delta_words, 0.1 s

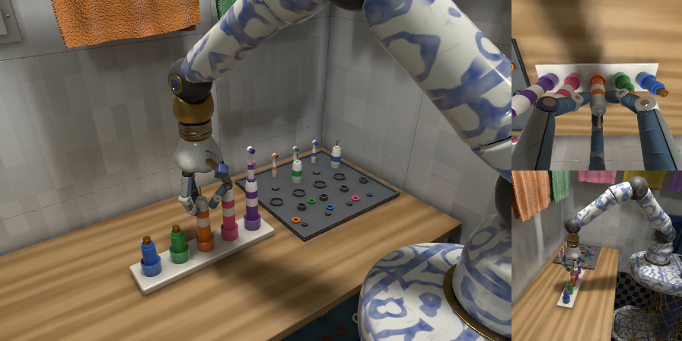R -115 439 637, -1 100 -1, -100 -1 -7, 26, tips 0 -19 145, 20 12 145, -18 11 146. Base. Camera 567, -1 50 87, 100 2 0

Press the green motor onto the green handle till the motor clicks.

R up 15 open 12t500492502i505503501m494502501
